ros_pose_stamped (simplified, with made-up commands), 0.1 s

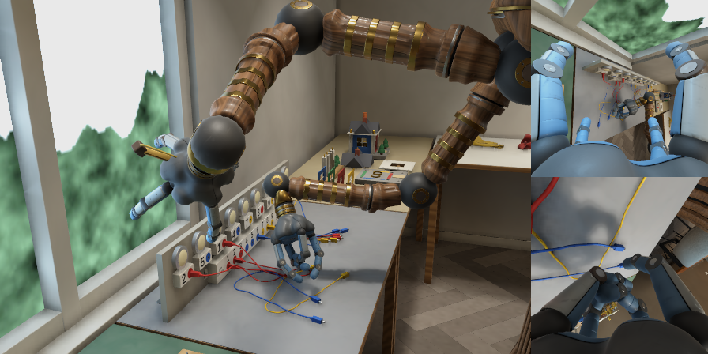R 576 65 73, -46 44 -77, -56 53 64, 0, tips 0 18 152, 22 -1 178, 0 -24 110, -22 0 179. L 704 454 439, 61 -61 -51, 56 -13 82, 195, tips 0 110 179, 110 0 179, 0 -110 179, -110 0 179. Base. Camera 186 1275 747, 37 -88 -29, -93 -38 -3
right_pose: {position: {x: 0.5761, y: 0.0654, z: 0.0732}, orientation: {x: 0.371, y: -0.864, z: -0.312, w: 0.133}}
right_gripper: {position: 0.0000}
right_thumb: {thumb_x: 0.0000, thumb_y: 0.0182, thumb_z: 0.1522}
right_index: {index_x: 0.0223, index_y: -0.0005, index_z: 0.1784}
right_middle: {middle_x: 0.0000, middle_y: -0.0243, middle_z: 0.1095}
right_ring: {ring_x: -0.0221, ring_y: -0.0003, ring_z: 0.1789}
left_pose: {position: {x: 0.7040, y: 0.4545, z: 0.4389}, orientation: {x: 0.742, y: 0.452, z: 0.116, w: 0.481}}
left_gripper: {position: 0.1954}
left_thumb: {thumb_x: 0.0000, thumb_y: 0.1097, thumb_z: 0.1788}
left_index: {index_x: 0.1098, index_y: 0.0000, index_z: 0.1788}
left_middle: {middle_x: 0.0000, middle_y: -0.1098, middle_z: 0.1788}
left_ring: {ring_x: -0.1098, ring_y: 0.0000, ring_z: 0.1788}
base: {forward: 0.0000, left: 0.0000, turn_left: 0.000}

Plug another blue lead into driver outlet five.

right_pose: {position: {x: 0.5634, y: 0.0694, z: 0.0683}, orientation: {x: 0.434, y: -0.833, z: -0.305, w: 0.157}}
right_thumb: {thumb_x: 0.0000, thumb_y: 0.0222, thumb_z: 0.1502}
right_index: {index_x: 0.0215, index_y: -0.0004, index_z: 0.1776}
right_middle: {middle_x: 0.0000, middle_y: -0.0262, middle_z: 0.1137}
right_ring: {ring_x: -0.0222, ring_y: 0.0000, ring_z: 0.1782}
left_pose: {position: {x: 0.7040, y: 0.4550, z: 0.4388}, orientation: {x: 0.742, y: 0.452, z: 0.116, w: 0.481}}
base: {forward: 0.0001, left: 0.0000, turn_left: 0.000}
